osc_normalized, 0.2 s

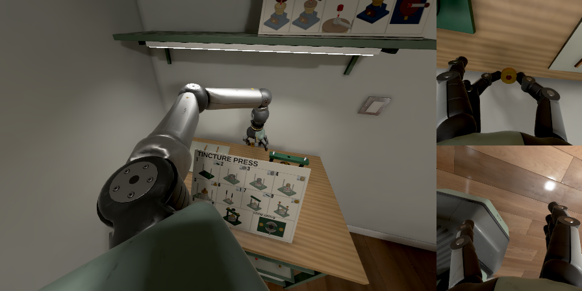R 66 -350 376, 9 -13 -99, -43 -90 8, 126, tips 0 -75 145, 23 74 147, 0 74 147, -23 74 147. L 610 508 958, 19 19 -96, -71 70 0, 23, tips 0 21 144, 23 -78 145, 0 -20 146, -23 -81 144. Base. Head 58 41. Camera 98 73 1499, 41 64 -65, 84 -54 0

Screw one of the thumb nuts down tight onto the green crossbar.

[0.000, 0.000, 0.000, 0.000, 0.000, 0.000, -1.00, 0.000, 0.000, 0.000, 0.000, 0.000, 0.000, 0.000, 0.000, 0.000, 0.000, 0.000, 0.000, 0.155, -0.224, 0.179, 0.041, -0.038, 0.343, 0.86, 0.000, 0.000, 0.000, 0.000, 0.000, 0.000, 0.000, 0.000, 0.000, 0.000, 0.000, 0.000, 0.000, 0.000, 0.000, 0.000, 0.000]
